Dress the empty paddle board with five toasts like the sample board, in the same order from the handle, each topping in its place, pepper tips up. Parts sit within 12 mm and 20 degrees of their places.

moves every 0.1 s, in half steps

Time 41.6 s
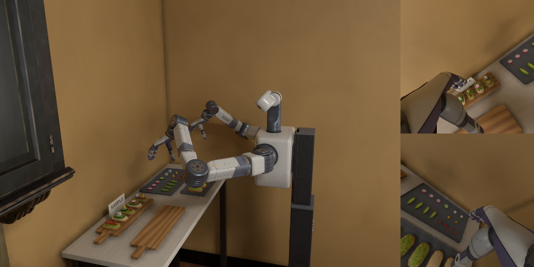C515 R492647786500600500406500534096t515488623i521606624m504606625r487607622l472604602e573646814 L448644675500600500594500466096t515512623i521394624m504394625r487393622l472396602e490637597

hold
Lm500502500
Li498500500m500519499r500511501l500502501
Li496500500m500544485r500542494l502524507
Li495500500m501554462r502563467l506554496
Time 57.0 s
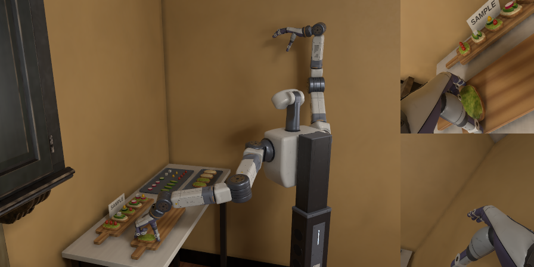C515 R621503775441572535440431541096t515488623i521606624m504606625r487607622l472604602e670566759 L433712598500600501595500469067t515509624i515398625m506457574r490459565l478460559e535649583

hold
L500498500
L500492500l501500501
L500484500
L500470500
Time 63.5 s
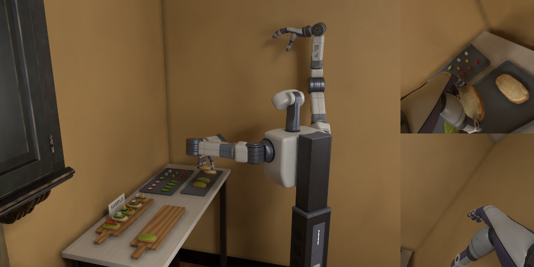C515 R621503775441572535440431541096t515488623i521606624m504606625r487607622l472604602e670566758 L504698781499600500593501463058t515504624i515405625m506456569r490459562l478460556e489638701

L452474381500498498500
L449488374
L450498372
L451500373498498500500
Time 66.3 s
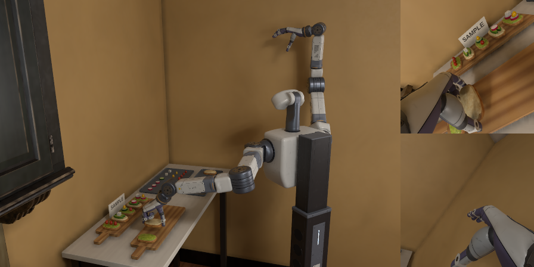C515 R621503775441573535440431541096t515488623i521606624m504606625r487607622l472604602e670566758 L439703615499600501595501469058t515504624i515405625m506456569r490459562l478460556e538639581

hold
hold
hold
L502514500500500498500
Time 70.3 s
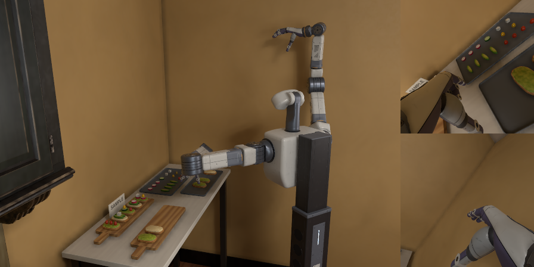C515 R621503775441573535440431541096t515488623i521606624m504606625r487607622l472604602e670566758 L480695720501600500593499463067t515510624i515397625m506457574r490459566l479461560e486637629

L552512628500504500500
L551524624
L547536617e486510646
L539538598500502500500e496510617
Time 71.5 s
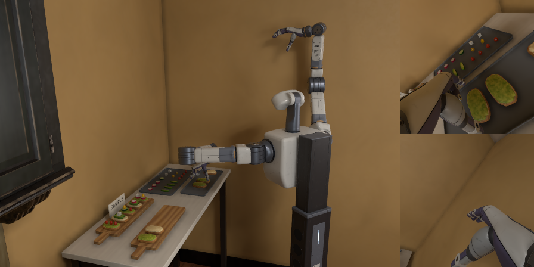C515 R621503775441572535440431541096t515488623i521606624m504606625r487607622l472604602e670566758 L494705755500600500592500460068t515510624i515397624m506457574r490459566l479461560e480641671

L498546498
L498542498
L500536500
L500526502t500489502i500505502
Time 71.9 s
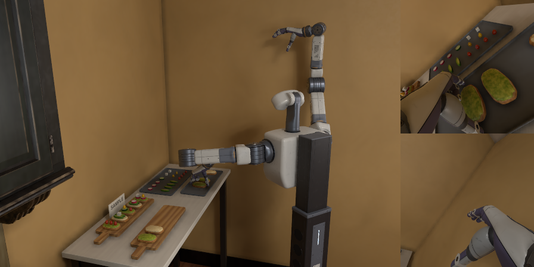C515 R621503775441573535440431541096t515488623i521606624m504606625r487607622l472604602e670566758 L494715754500600500592500461071t515512623i515395624m506457574r490459566l479461560e480644673

L500514500t500483502i500511502
Li500511501
Lt500499500i500504501
Lt500499501m500500498r500500499l500500498
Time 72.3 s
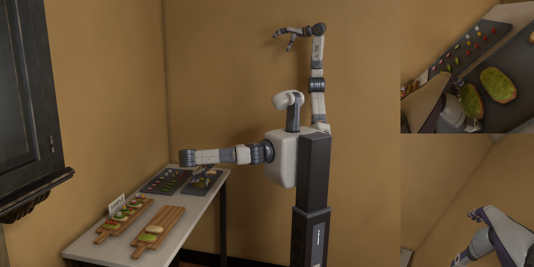C515 R621503775441572535440431541096t515488623i521606624m504606625r487607622l472604602e670566758 L494716754500600500592500461058t515503624i515402625m506457574r490459566l479461560e480645673

Lt500497501m500500497r500500497
Lt500494500i500505500l500500497
L500494500m500500498r499500498
L500484500
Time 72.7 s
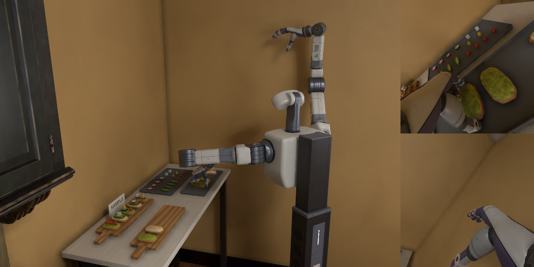C515 R621503775441572535440431541096t515488623i521606624m504606625r487607622l472604602e670566758 L494715754500600500592500461057t515501624i515403625m506456571r490459563l479461557e480645673

L500470500
L500456498
L498434490
L491418475e497466468
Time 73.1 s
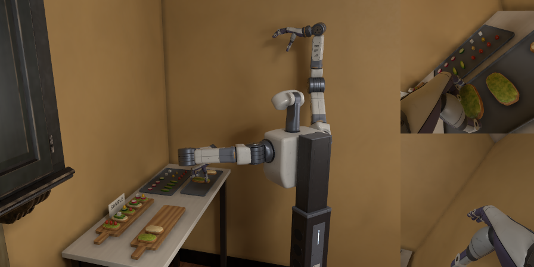C515 R621503775441573535440431541096t515488623i521606624m504606625r487607622l472604602e670566758 L494707754500600500592500461056t515501624i515403625m506456570r490459562l479461556e480642671

L475424440500498500500
L462446406
L452472381500496500500
L449488374
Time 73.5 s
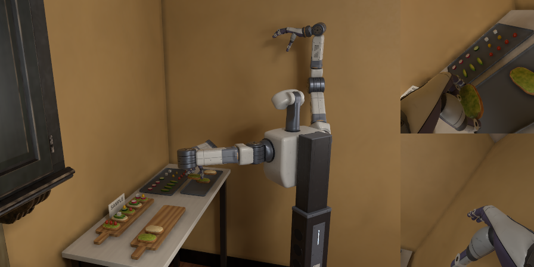C515 R621503775441572535440431541096t515488623i521606624m504606625r487607622l472604602e670566759 L486695734500600500593501463055t515500624i515404625m506456570r490459562l479461556e480637651

L446498372t500495501i500505501m500500499r500499499l500499499
L449500374498498500500
L449500376
L449500376500498500500e580500365
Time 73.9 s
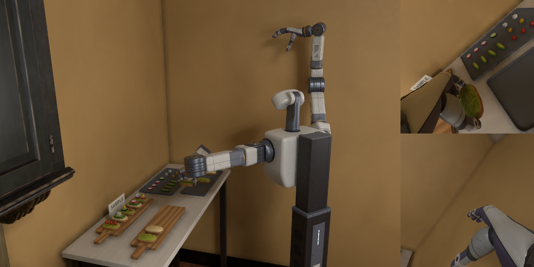C515 R621503775441572535440431541096t515488623i521606624m504606625r487607622l472604602e670566759 L477695712499600500593501464054t515500625i515404625m506456569r490459562l478460556e490637621

L448500372500496500500e590502373
L448500372e596502386
L449498374500498500500e598496404
L449500374500498500500e599496418
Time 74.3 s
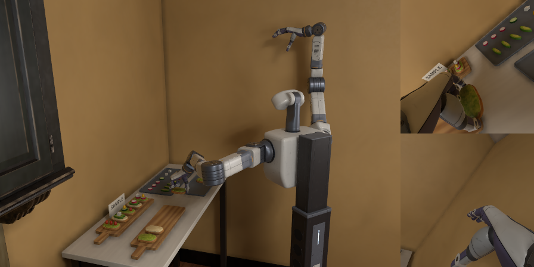C515 R621503775441572536440431541096t515488623i521606624m504606625r487607622l472604602e670566758 L465695684500600500594500466053t515499625i515405625m506456569r490459562l478460556e509637597

L449500376e595494435
L449500374500496500500e587490447
L449504374e575486460
L449508374e567490467
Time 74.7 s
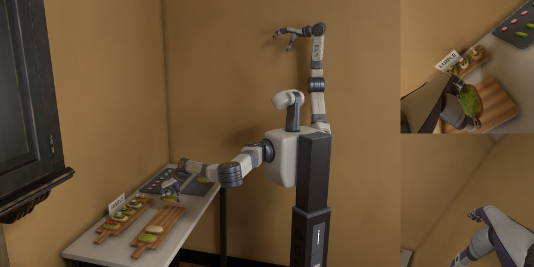C515 R621503775441572535440431541096t515488623i521606624m504606625r487607622l472604602e670566758 L455695658500600500595500467053t515499625i515405626m506456569r490459562l478460556e526635586

L450518380500498500500e552496477
L453528383
L461534402498498500500
L468532427498498502500
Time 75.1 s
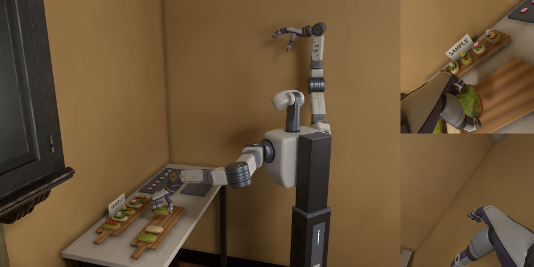C515 R621503775441572535440431541096t515488623i521606624m504606625r487607622l472604602e670566758 L446700639500600500595500468053t515499625i515405626m506456569r490459562l478460556e534634582

L483520461
hold
L500500500
hold
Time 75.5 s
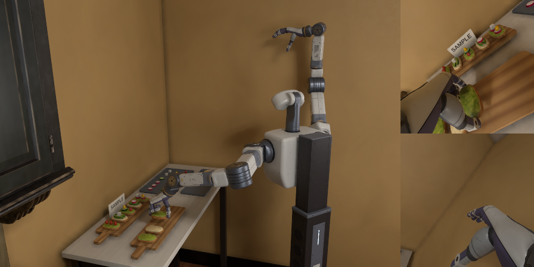C515 R621503775441572535440431541096t515488623i521606624m504606625r487607622l472604602e670566758 L444703634499600500595501469053t515499625i515405626m506456569r490459562l478460556e535634582

hold
L500514500
L502530500500500498500
L502538500
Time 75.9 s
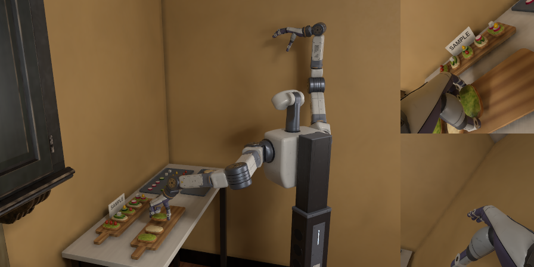C515 R621503775441572535440431541096t515488623i521606624m504606625r487607622l472604602e670566758 L445706634500600500595500469053t515499625i515405626m506456569r490459562l478460556e534635582

L500534500
L502528500
L500520500t500497500i501503500e498516502
L500512500t500499500i500501500e502512500
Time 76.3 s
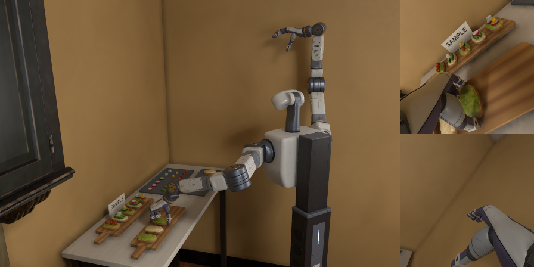C515 R621503775441572535440431541096t515488623i521606624m504606625r487607622l472604602e670566758 L445711634500600500595500469053t515499625i515406626m506456569r490459562l478460556e533637582

Lt500501500i500499500
Lt500503500i500496500
Lt500505500i500495500
Lt500508500i500494500m500500502r500500502l500500501
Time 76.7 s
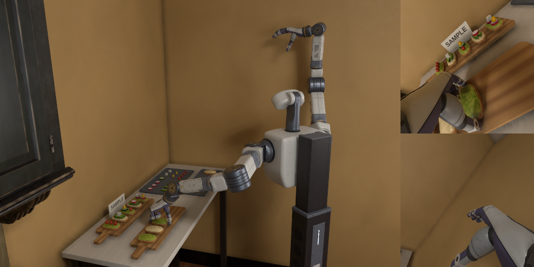C515 R621503775441573535440431541096t515488623i521606624m504606625r487607622l472604602e670566758 L445712634500600500595500469060t515503625i515400625m506456569r490459562l478460556e533638582

Lm500500504r500501503l500500502
Lm500500504r500501503
L500498500t500501500r500500502l500500502
L500492500r500500502
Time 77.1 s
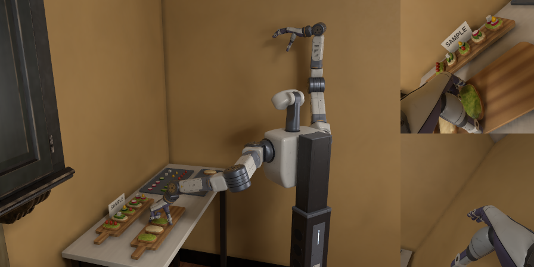C515 R621503775441572535440431541096t515488623i521606624m504606625r487607622l472604602e670566758 L445712634500600500595500469066t514509624i515399625m506457573r490459565l478460558e533638582

L500484500m500500501
L500470500l501501501
L503456503
L508438521
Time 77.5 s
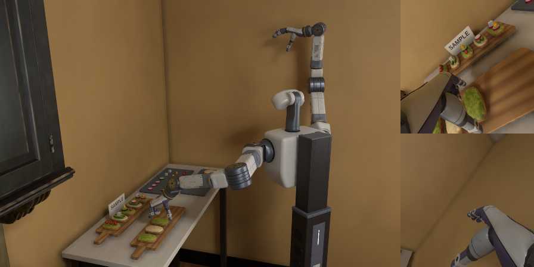C515 R621503775441572535440431541096t515488623i521606624m504606625r487607622l472604602e670566758 L445705634500600500595500469066t514508624i515399625m506457574r490460566l479461559e534635582

L518430545
L532446583e489492504
L545470615e470504511
L551488634e446512524
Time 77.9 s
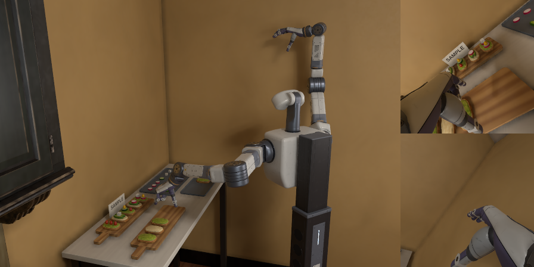C515 R621503775441572536440431541096t515488623i521606624m504606625r487607622l472604602e670566758 L452695652500600500595500469066t514508624i515399625m506457574r490460566l479461559e532633583

L552496638e429512533
L551500636502498498500e417514544
L553500634e408514556
L553500636e399512573
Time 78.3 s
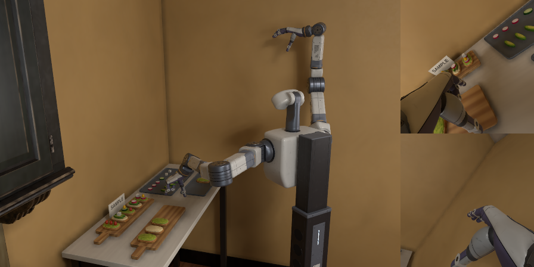C515 R621503775441572535440431541096t515488623i521606624m504606625r487607622l472604602e670566758 L463695679501600500595499470066t514508624i515399625m506457574r490460566l479461559e516635591

L553500636500500500500e394510588
L553500636
L553500636
L551500634
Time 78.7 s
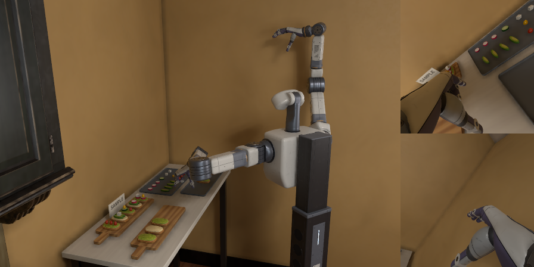C515 R621503775441572536440431541096t515488623i521606624m504606625r487607622l472604602e670566758 L472695703501600500595499470066t514508624i515399625m506457574r490460566l479461559e495637612

L551500634
L553500634
L553500636500498500500e447502665
L553500636e466498667
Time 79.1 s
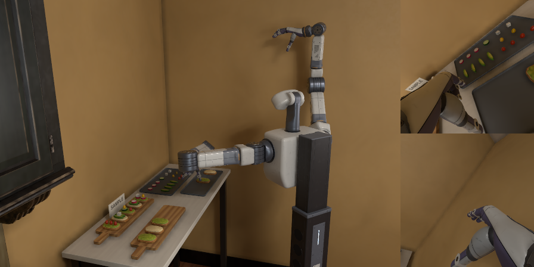C515 R621503775441572536440431541096t515488623i521606624m504606625r487607622l472604602e670566758 L484695733501600500596499471066t514508624i515399625m506457574r490460566l479461559e481638643

L553500636e484500665
L555500635e499502660
L555500635e514504654
L553498636e525502646
